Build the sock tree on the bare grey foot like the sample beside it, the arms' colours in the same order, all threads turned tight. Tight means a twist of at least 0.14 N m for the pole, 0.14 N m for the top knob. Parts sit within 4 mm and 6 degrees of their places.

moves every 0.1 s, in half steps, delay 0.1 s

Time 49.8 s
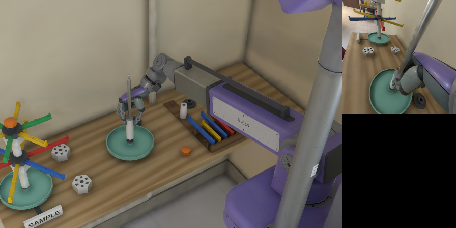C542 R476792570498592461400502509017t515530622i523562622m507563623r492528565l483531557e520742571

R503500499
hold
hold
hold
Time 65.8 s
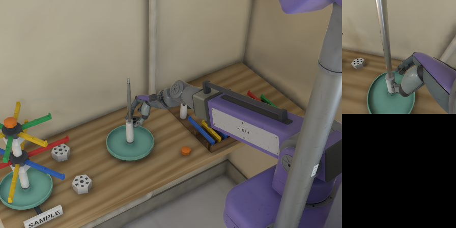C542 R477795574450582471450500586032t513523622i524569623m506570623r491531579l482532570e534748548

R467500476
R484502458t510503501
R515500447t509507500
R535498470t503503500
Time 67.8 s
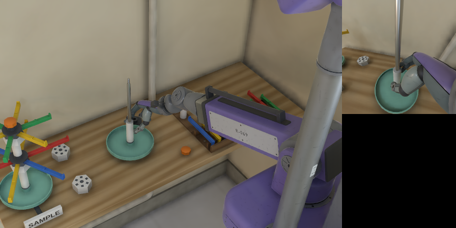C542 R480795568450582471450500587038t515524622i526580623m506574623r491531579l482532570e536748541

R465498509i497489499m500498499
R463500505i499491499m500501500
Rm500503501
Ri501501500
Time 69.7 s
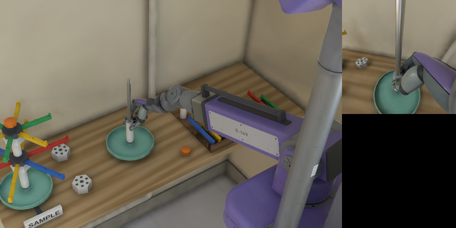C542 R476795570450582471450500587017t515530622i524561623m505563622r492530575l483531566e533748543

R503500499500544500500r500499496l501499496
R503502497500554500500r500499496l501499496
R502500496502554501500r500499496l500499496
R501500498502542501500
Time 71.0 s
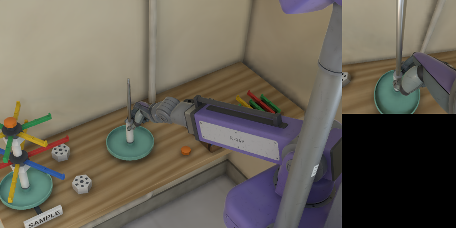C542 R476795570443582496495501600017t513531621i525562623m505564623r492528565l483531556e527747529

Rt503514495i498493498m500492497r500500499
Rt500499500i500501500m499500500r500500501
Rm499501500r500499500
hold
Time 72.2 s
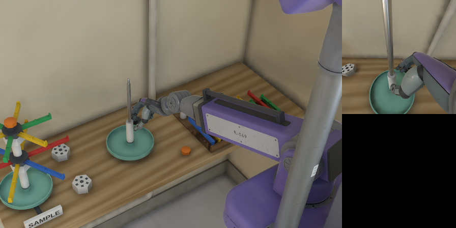C542 R481794572447582481468501595046t514517622i524577623m506580623r492529573l482531564e534747536

R511426500501464503500i500507500m500506500r499501503
R493392490500480500500t500496500m500502500
R480376487500494500500r499501502l500501502
R471376487
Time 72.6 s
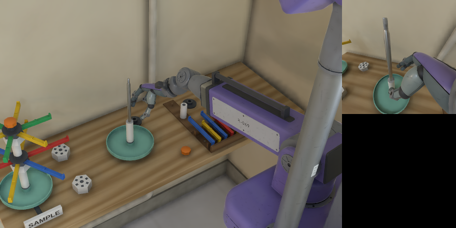C542 R482777571452582470448501585062t515509622i524586623m506587623r491530576l482531569e539736545

R468376483500504500500r500501501
R467378476501504498500l501501501
R462388459501504494500
R457410439502502490500
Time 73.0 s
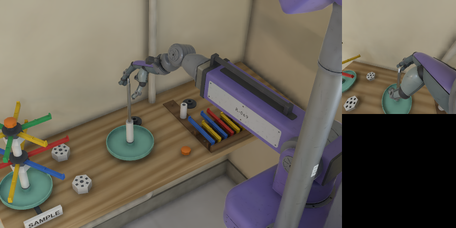C542 R475751567452583472450501587062t515509622i524586623m506587623r491531578l482532570e533715541

R449464418506502483500
R446522410505502478500
R446566415506504483500
R452586426505508489500
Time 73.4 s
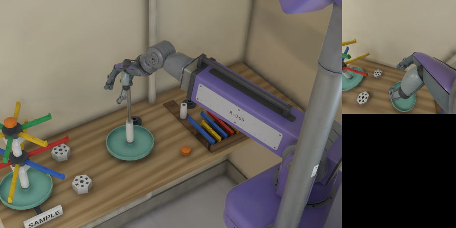C542 R464748550463590475452504588062t515509622i524586623m506587623r491531578l482532570e521705527

R454596436504512491500
R454600442505514494500
R456602447505514498500
R456604447504516500500
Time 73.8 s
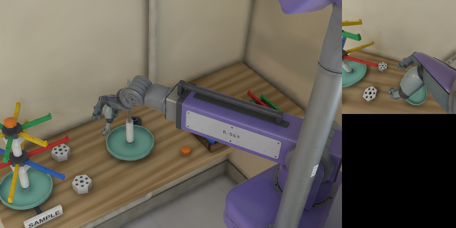C542 R454769537467593482460504592062t515509622i524586623m506587623r491531578l482532570e509719513

R457606448504516500500
R457606450505516498500
R460606452503516497500
R464600458503514499500
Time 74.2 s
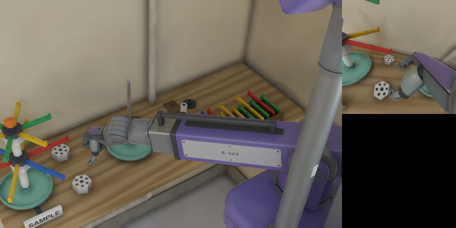C542 R444792527466594490471500596062t515509622i524586623m506587623r491531578l482532570e498738501

R476582470503510499500
R488562484
R496532494500502500500
hold
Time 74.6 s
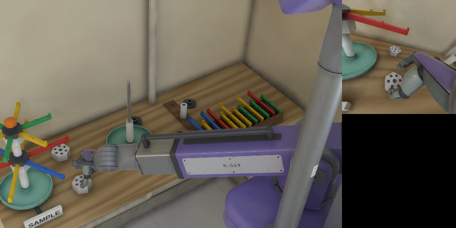C542 R440809521466594493477499597062t515509622i524586623m506587623r491531578l482532570e490754493

hold
hold
hold
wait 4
R502508501
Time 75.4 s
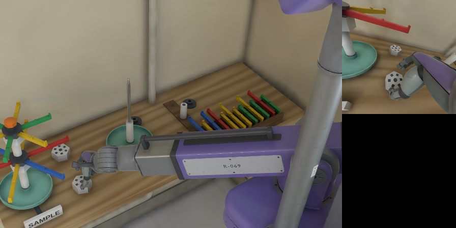C542 R440809521466594493477499597062t515509622i524586623m506587623r491531578l482532570e490755493

R502518501498502499500
R502524501
R503526499
R503522499
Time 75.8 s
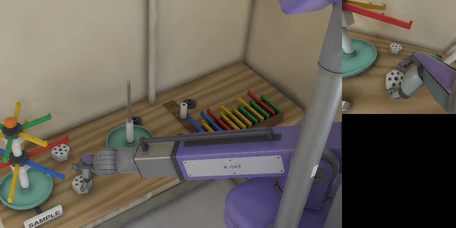C542 R440812521467594493478500598062t515509622i524586623m506587623r491531578l482532570e489758493

R502516501499500502500
R502508501
R502502501499500502500
hold
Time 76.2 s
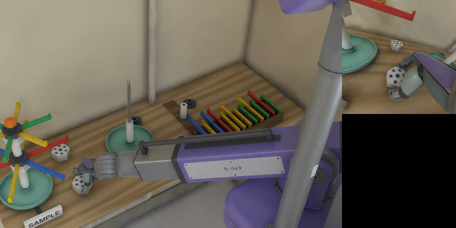C542 R440816521466594492478500598062t515509622i524586623m506587623r491531578l482532570e489761493

hold
R502498501501500498500t500504500i500497500m500496500
Rt500505500i500495500m500495500
Rm500495500
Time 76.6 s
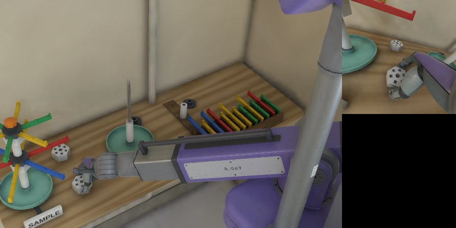C542 R440816521466594492478500598059t515510622i524584623m506585623r491531578l482532570e489761493

Rt500503500i500495500m500495500
Ri500495500m500495500
Rt500497500i500499500m500499500
Rt501506499i499498500m500497499r500499499
Rt501516498i499494500m500494499r500499496l501499497
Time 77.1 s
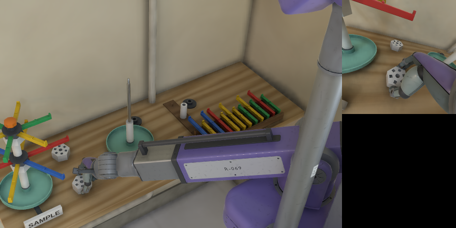C542 R440816521466594493478500598053t515512622i524580623m506580623r491531578l482532570e489761493

Rt502522496i499490499m500490498l502499496
Rt501520496i499489499r500499496
Rt501521496i499487499m499488498r500499496l502500496
Rr500499496l501499496
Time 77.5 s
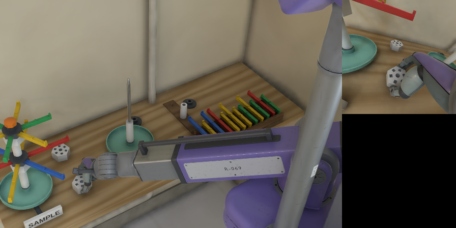C542 R440816521466594493478500598050t515514622i523579623m507579623r491531575l483531566e489761493

Rr500499496l501499496
Rt501522495r500499496l501499496
Rr500499496
Rr500499496l500500498
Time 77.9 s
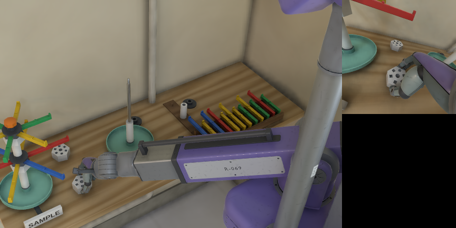C542 R440816521466594493478500598050t515514622i523579623m506579623r492529570l484530561e489761493

Rm500489497r500499496l500501498
R502492501500498500500
R505466504500496500500r500500496l500501499
R510432511500490500500
R519404526498474499500
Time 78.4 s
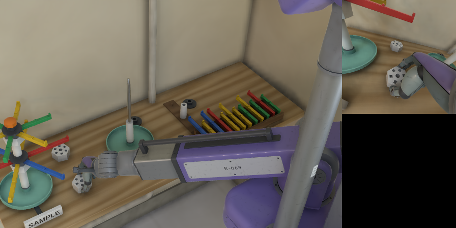C542 R440814521467594492477500597050t515514622i523579623m506579623r492528567l483531558e490759494

R528390541498460499500
R533386550500458500500r500501497l501500500
R534386552500460500500
R535388553500464500500
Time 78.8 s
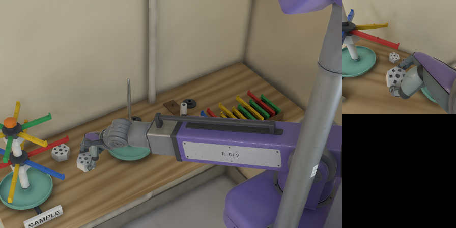C542 R445792529470594484455501589050t515514622i523579623m506579623r492528565l483531557e499740505

R535390553499470502500
R535390555499474502500
R536390558500476500500
R537392558500478500500
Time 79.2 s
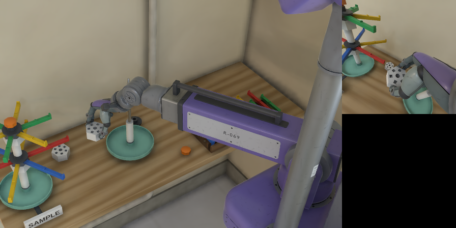C542 R452769540474594477436501577050t515514622i523579623m506579623r492529564l483531556e507721520

R541396560500478500500
R545402566500476500500
R551408571500474500500
R562428576500470500500
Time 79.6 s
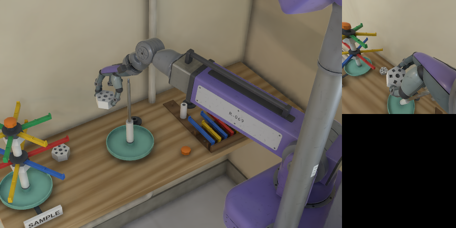C542 R460747552479594473424501565050t515514622i523579623m506579623r492529564l483531556e514704535

R569452577502468501500
R557484563501474503500
R541508545499482502500
R521512521500490500500
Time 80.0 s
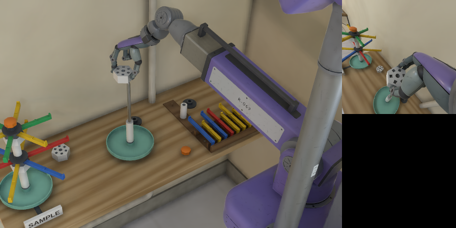C542 R473736567484594470412500547050t515514622i523579623m506579623r492529564l483531556e524695554

R509504509
hold
hold
hold
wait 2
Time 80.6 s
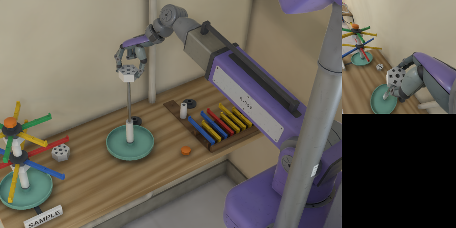C542 R476738570485594469410500543050t515514622i523579623m506579623r492529564l483531556e525697558

R501502498
R501506498498500499500t500522496i500488499
R503510499
R502514501
R502524501
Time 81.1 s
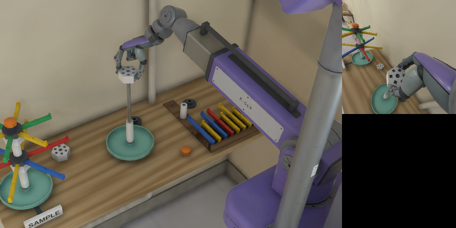C542 R476740570486594468410501543050t514514622i524578623m506579623r492529564l483531556e525698558

R503532499
R503542499t503522495i499489499
R503550499
R502562501
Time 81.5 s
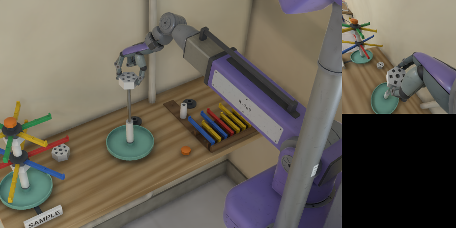C542 R475747570486594468410501543050t513514622i524578623m506579623r492529564l483531556e525703558

R504572500
R504582500
R503588499
R502592501
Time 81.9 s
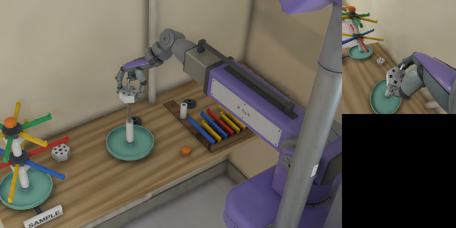C542 R476762570486594468410501543050t514514622i524578623m506579623r492529564l483531556e525716558

R502588501
R503576499
R503558499
R503536499
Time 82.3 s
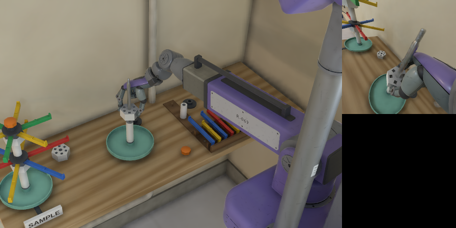C542 R476781570486594468410501543050t514514622i524578623m506579623r492529564l483531556e525732558

R502516501
R502504501
R503500499
hold
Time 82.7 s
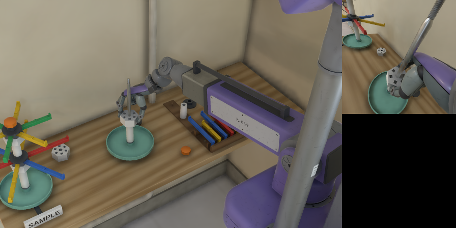C542 R475786570485594468410501543050t514514622i524578623m506579623r492529564l483531556e525736558

hold
R502498501499500502500t502517497i499491499m500491498r500500499
Rt501506500i500497500m500497500
R502498501497500501500t500499500i500501500m500501500r499500500l499500500
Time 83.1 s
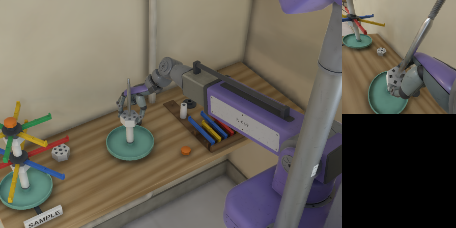C542 R476786570485594468410501543050t514514622i524579623m507579623r492529564l483531556e525736558

Rr499500500l499500500
Ri500501500m500501500r500500499l501500500
R504496502t500499500i500501500m500501500r501500500l501500500
R507484508502500501500t500497500i500503500m500503500
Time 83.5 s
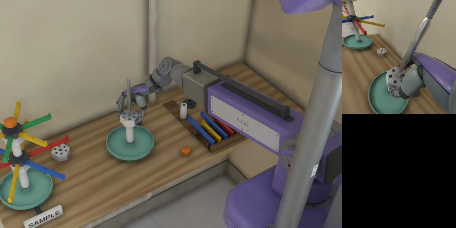C542 R476786570485593467410501543053t515512622i524580623m507581623r492529564l482531556e525736558

R511470516t500494500i500506500m500506500r500500503l500500502
R512464518t500497500m500505500r499500503l500500509
R512466518501500498500m500503500r499501509l500500507
R508476512i499500500l499501509
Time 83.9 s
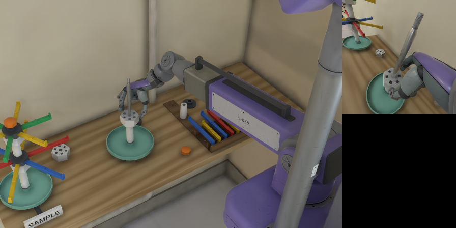C542 R477782573485593468410500543063t514508622i524586623m507586623r492529567l483531559e527732560

Rt501501500l500501506
Rr500501503l500501505
Rr500501503l500501504
R506498501t500502500m500498500r499501503l500501504
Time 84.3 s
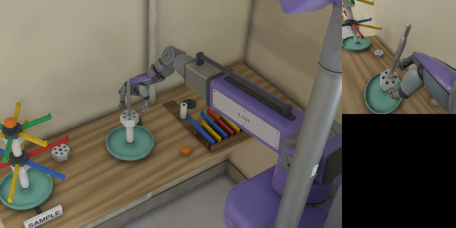C542 R478779575486594468410501543062t515509622i523586623m507586623r492530575l482531567e527730562

R532498506502492501500t500506500i500496500m500495500
R565500512504482500500t500509500i500493500m500491500
R596502517508470497500t500511500i500490500m500489500
R613506518509462495500i500490500m500489500
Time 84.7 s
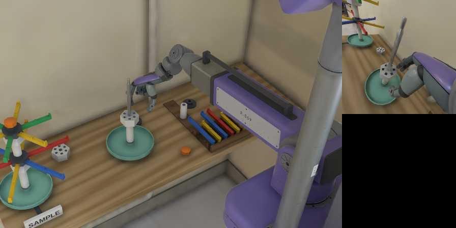C542 R487779576488594469407500535050t515515622i523581623m507580623r491531578l482532570e532730564

R620510516511456496500i500491500m500489500
R620516516514450498500t500504500i500490500m500489500
R621522515518444499500t500504500m500494500
R621530515520440500500t500506500i500493500m500496500
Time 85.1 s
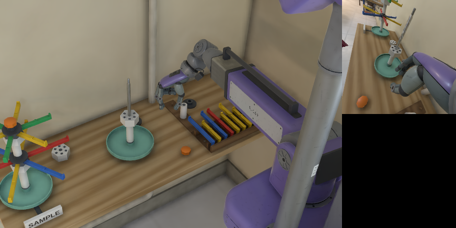C542 R512782580499597477400500503030t515522622i523569623m507566623r491531578l482532570e549731571

R619534514522440501500
R619538514521442503500t500506500
R620540512517450506500t500502499i500498499m500499499
R617542513514460504500t500507498i500496500m499496499r500500498l501500499
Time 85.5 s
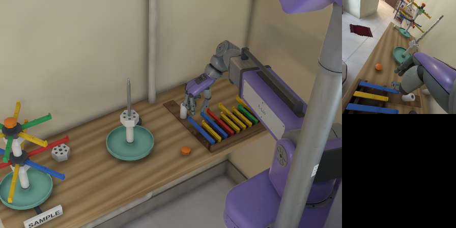C542 R537790584502600493407499462020t516528623i523564623m507564623r491531578l482532570e565735577

R614546514510470502500t499503500i501500500m499500500r500500499l501501500
R604548513506480501500i500501500m500501500
R575550509504488502500
R544548504i500501500l500500501
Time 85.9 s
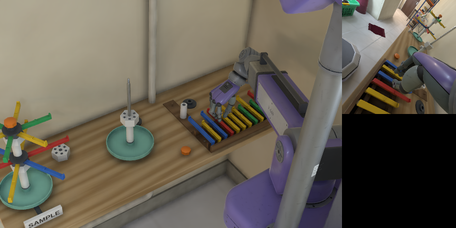C542 R559799587500600499416499445016t515532622i524563623m506563623r491531578l482532570e582742581

R519532502501498498500
hold
R502500501
hold
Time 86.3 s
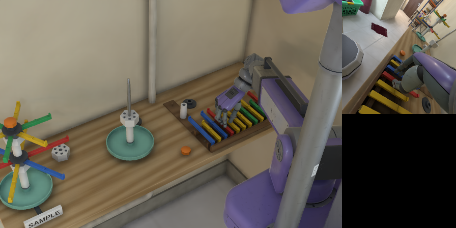C542 R562805587500600500417500444017t515532622i524564623m506564623r491531578l481532570e586748582

hold
hold
hold
R498500499
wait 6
R502506501t500502499
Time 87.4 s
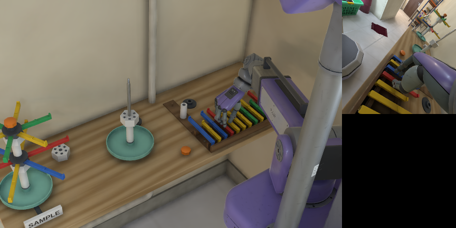C542 R562805587500600500417500444017t515532622i524564623m506564623r491531578l481532570e586748582

R503514499t501507498i499498500m500498500r500500499l501500500
R503520499t500501500i500499500m500499500r501500500
R501522498t500503499i500499500
R500520500t500497501r500499500
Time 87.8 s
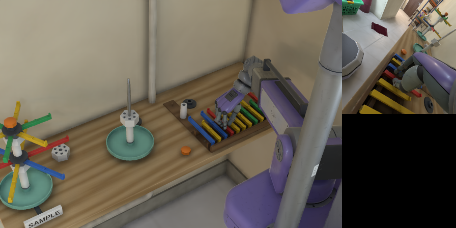C542 R563808587500600500417500444012t515535622i524563623m506563623r492531578l482532570e586750582

R500512500499498497500r499500500
R500506500
hold
hold
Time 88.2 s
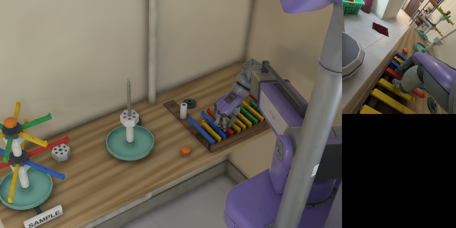C542 R562811587501600499418500443014t515533622i524562623m506563623r491531578l482532570e585753583

Rm500499500
Rt500502500i500498500
Rt500505500i500494499m500496500
R503498499501500503500m500496500
Rt500503500i500495499m500496500
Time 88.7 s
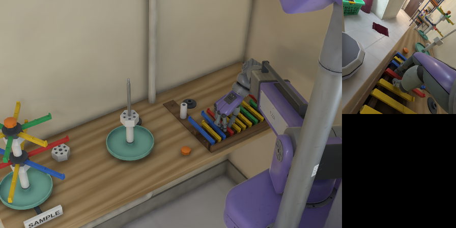C542 R562811587501600499418500443010t515535622i524560622m506560623r491531579l482532570e585753582

R500498500502502501500t500505498i499498500m500499500
Rt502514494i499495499m499496498r501499496l501500498
R500500500500500500500t503522490i498491498m499492496l501499496
R501494498t503523490i498489497m499489495r500499496l502499496
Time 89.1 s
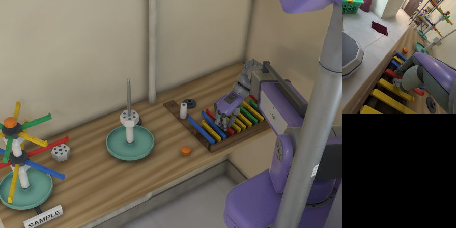C542 R562811587500600500417500444008t515536622i524558622m506560623r491531577l482532569e586753582

R498468499i498488496r500499496l502499496
R489440500500502500500r500499496l502500496
R452434498500508500500r500499496l501499496
R414442497500514500500r500499496l501499496
